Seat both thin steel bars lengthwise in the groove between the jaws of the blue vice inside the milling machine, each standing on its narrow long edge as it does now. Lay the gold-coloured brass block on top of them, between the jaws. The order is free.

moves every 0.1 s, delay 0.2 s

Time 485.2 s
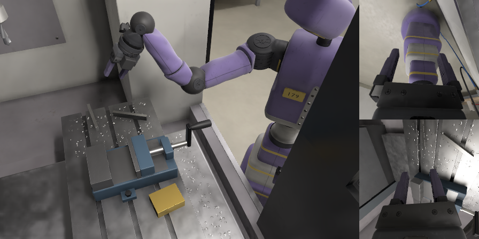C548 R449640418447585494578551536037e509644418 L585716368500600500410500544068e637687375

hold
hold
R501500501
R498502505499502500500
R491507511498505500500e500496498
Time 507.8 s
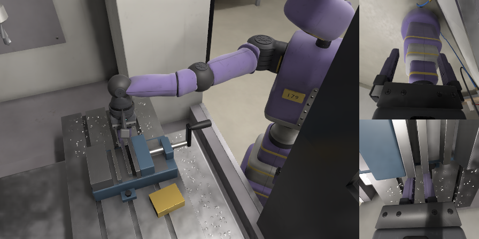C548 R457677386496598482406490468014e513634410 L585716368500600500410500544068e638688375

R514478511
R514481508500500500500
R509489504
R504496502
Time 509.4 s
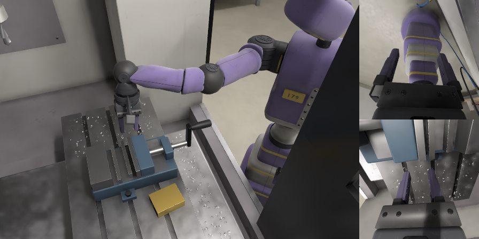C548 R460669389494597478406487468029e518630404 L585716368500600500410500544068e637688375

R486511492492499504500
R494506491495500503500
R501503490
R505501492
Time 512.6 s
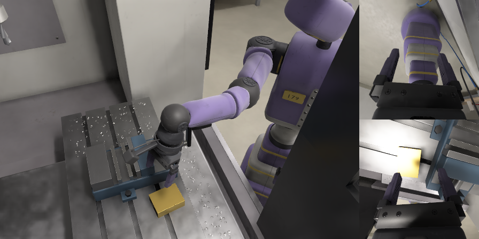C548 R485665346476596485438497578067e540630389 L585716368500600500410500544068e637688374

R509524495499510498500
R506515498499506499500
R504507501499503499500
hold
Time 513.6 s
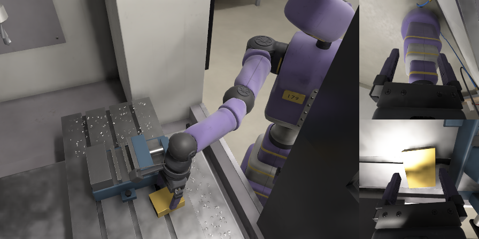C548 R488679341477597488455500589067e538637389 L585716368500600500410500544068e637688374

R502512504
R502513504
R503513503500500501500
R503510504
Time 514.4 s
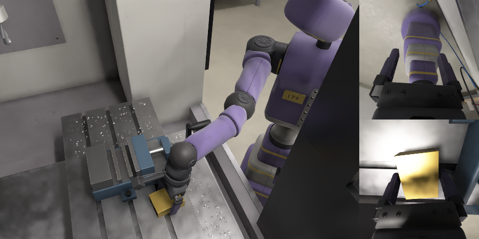C548 R488688341477597488455500589067e539642388 L585716368500600500410500544068e637688374

hold
R502499503500500500460
R502499504500500500460
R502499504500500500460
R503499503500500500460
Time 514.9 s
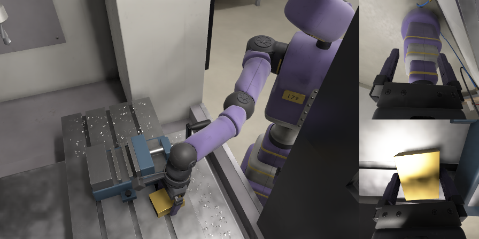C548 R489688341477597488455500589067e538642389 L585716368500600500410500544068e637688374

R503499503500500500490
R503496503500500500490
R503492503500500500490
R503482504499498500500
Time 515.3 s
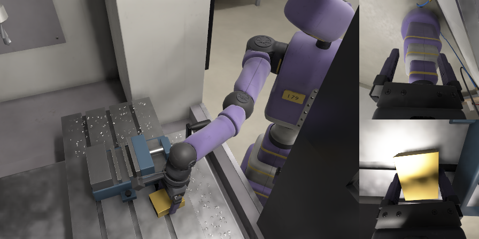C548 R488688341477597489455500589060e538642389 L585716368500600500410500544068e637688374

R504470505499495501500e503483498
R506457505500492501500
R506452506500490501500
R504457508500488501500
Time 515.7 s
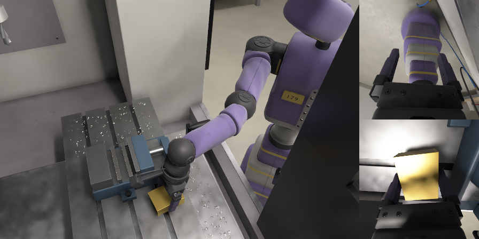C548 R488684341478597488453500588060e540638388 L585716368500600500410500544068e638688375

R502464510500486501500
R500474515500483501500
R499483520499481501500
R497490523500480501500
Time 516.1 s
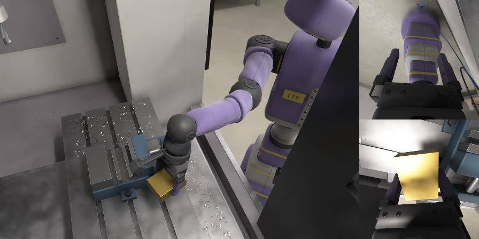C548 R489666344480597484436499577060e541630388 L585716368500600500410500544068e638687375

R496494525500478501500
R495496526500478501500
R496496526500478501500
R496495525500478501500e491496504
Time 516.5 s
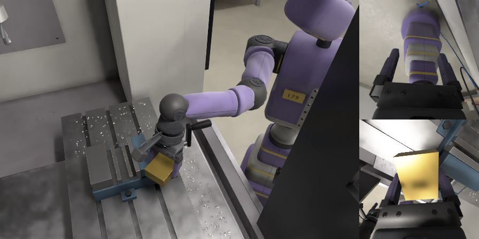C548 R487662352485596478415499553060e544628387 L585716368500600500410500544068e638687375

R495495525500478502500e489493505
R495495525500478502500e486498505
R495495525500478501500e485497507
R495495525500478501500
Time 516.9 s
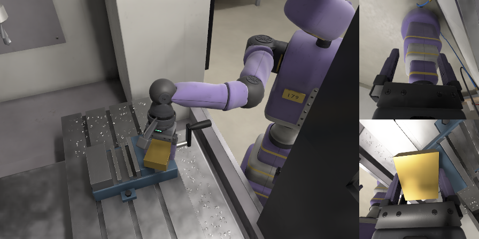C548 R484662363492596474402498521060e542627388 L585716368500600500410500544068e638688375

R496495522500479501500
R498495517500481501500
R500496511500483501500
R502496506500487501500
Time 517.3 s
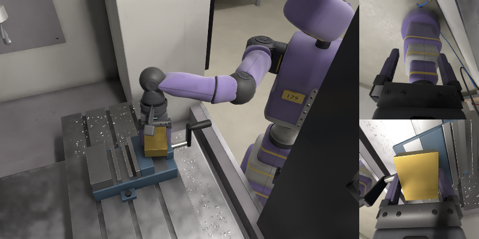C548 R481662372499596473400497492060e537626390 L585716368500600500410500544068e638688375

R502496503500492501500
hold
hold
R502498501500500500500
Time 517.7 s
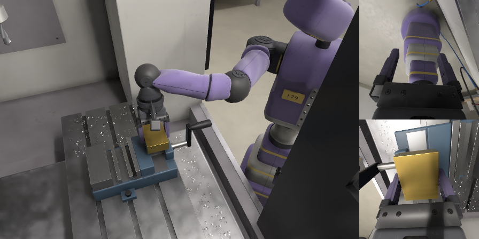C548 R480662376504596474405496469060e534626392 L585716368500600500410500544068e638688375

R502500501
R503502501
R503504501
R502503501
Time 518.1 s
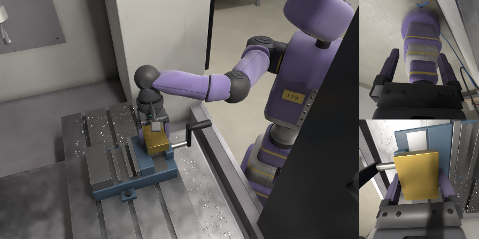C548 R480663376505597474405496468060e534627392 L585716368500600500410500544068e638688375

R502500501499499501500
hold
R503500501500500500514
hold
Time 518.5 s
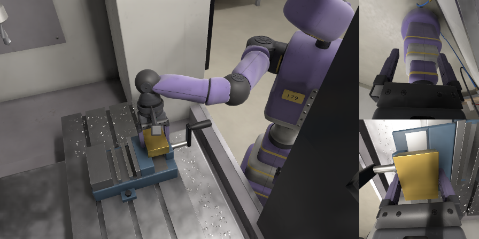C548 R480666375504596474406495467060e535629391 L585716368500600500410500544068e638688375

hold
hold
hold
hold
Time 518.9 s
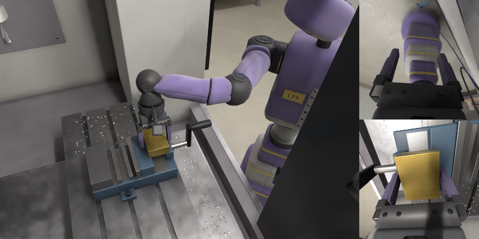C548 R481666375504596474406495467068e534629391 L585716368500600500410500544068e637688375

hold
R501495503
R500490505
R500485510498499503500
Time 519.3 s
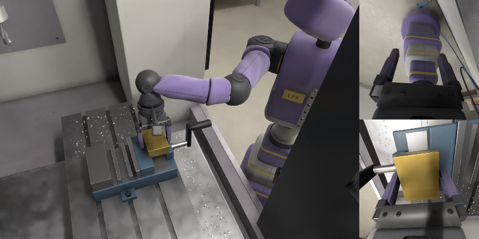C548 R481667375505596474406496467068e534629391 L585716368500600500410500544068e637688375

R499483515496499507500
R497486521493498512500
R496491526490497518500
R497496525488496523500
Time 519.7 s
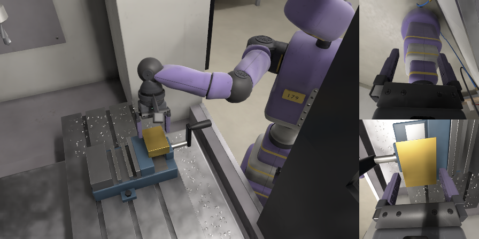C548 R479660380498595470407487466068e535626391 L585716368500600500410500544068e637688375

R497500520487496525495
R497504512486496525500
R498506505486496526491
R498507501487496526500
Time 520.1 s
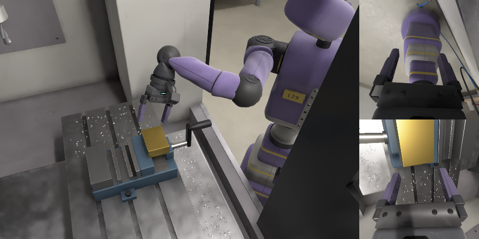C548 R478659389472584454417455467068e541628388 L585716368500600500410500544068e637688375

R499506500487496526496e505533498
R499505500486495525500e504545500
R499505500485494525496e502549505
R499504500485491524500e498549511
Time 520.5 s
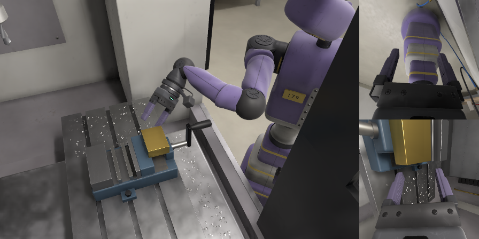C548 R476662390445552434449417477055e545637386 L585716368500600500410500544068e637688374

R499503500486488522496e493546516
R499502500487485520500e489539520
R500502500489485518500e488533522
R501501501492488513500e491525518
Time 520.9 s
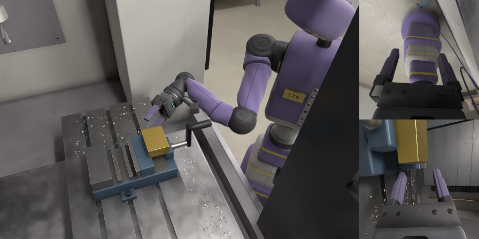C548 R475664390445516418484402491047e543658391 L585716368500600500410500544068e638687374

R501500501494492508500e495517513
R501499501497496504500
hold
R502499500
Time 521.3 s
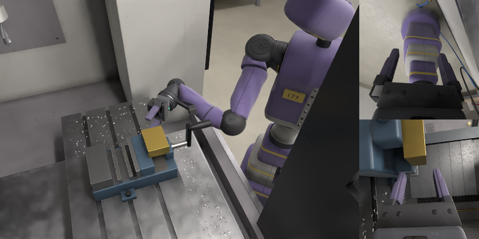C548 R475665390457499410502400500047e539669399 L585716368500600500410500544068e638687374

hold
hold
R502499498
R503499495499500501497e507505500
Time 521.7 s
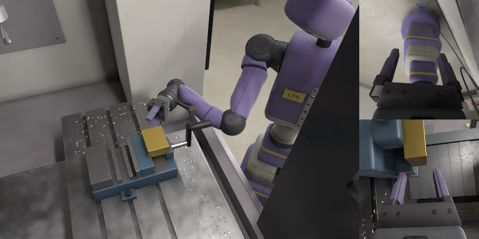C548 R475665390458498409503400501047e539670399 L585716368500600500410500544068e638687374

R505499490e511508501
R507499486e514508500
R507499485e514507500
R506499486e513507500
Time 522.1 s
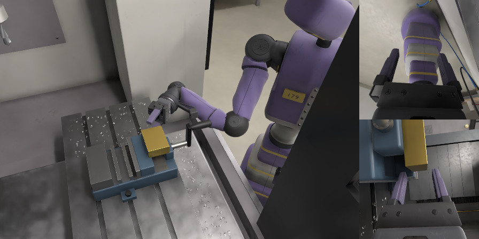C548 R476665386458497409503400502044e542672399 L585716368500600500410500544068e638687374

R505499490e510506501
R504499494e507504501
R503499497499500501500
hold
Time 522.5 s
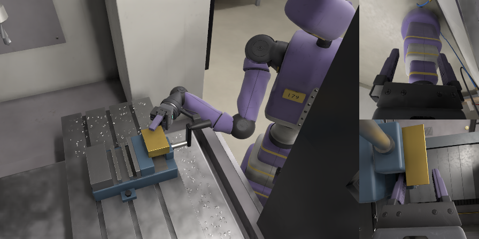C548 R478665380458497409503400502044e547675399 L585716368500600500410500544068e638687374

R501499501500500500500
hold
R501499501500500500460
R501499501500500500460
R501499501500500500460
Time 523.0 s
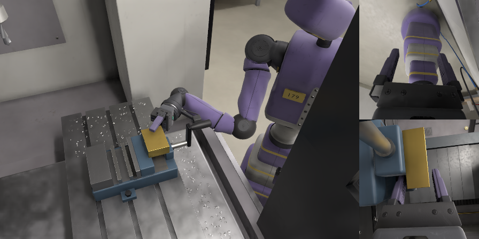C548 R478665380458497409504400502044e548675399 L585716368500600500410500544068e638687374

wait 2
R501496501
R501492502e499502502
R501489503e498503504
R502487503e498502502
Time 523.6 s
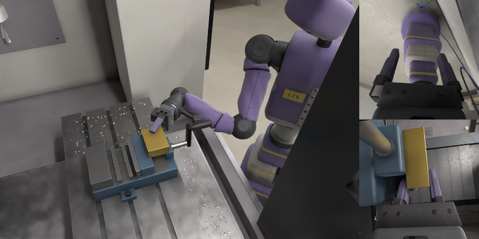C548 R478665380458497409504400502030e548675399 L585716368500600500410500544068e638687374

hold
R502492500
hold
hold
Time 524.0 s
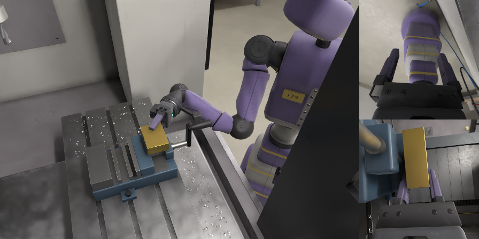C548 R478662380458498409504400500030e547677401 L585716368500600500410500544068e638687374

hold
R502497501497500500500
R501495502
R498492502e496501503
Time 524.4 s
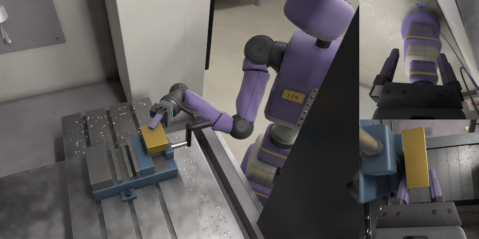C548 R478661380458498409504400501030e547676401 L585716368500600500410500544068e638687374

R492490502e490502507
R484490502e483502510
R475492501499500499500e476501513
R468495499e471498515
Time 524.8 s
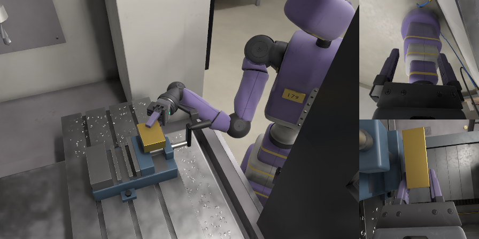C548 R475659381458497409503400502030e545677403 L585716368500600500410500544068e638687374

R466497499499500499500e470496518
R467499500499500498500
R473502500
R481504500
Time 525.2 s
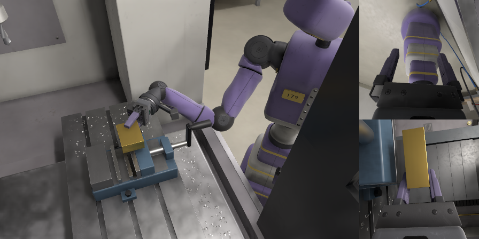C548 R459659379458499409501400501030e533677410 L585716368500600500410500544068e638687374

R488504500e488497510
R495503500e493501510
R499501501
hold
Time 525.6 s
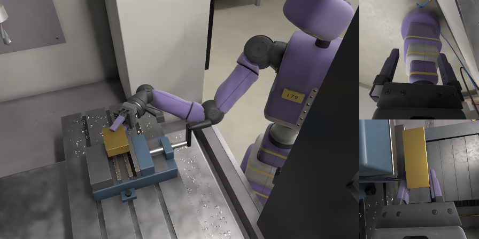C548 R451662379458499409500400501030e526674414 L585716368500600500410500544068e638687374

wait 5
R502495501
hold
hold
hold
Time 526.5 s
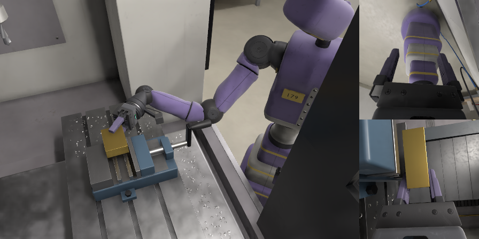C548 R450663379458499409500400501030e525675416 L585716368500600500410500544068e638687374

R502497501
R502498501
R503501501
R503504501
R503506501
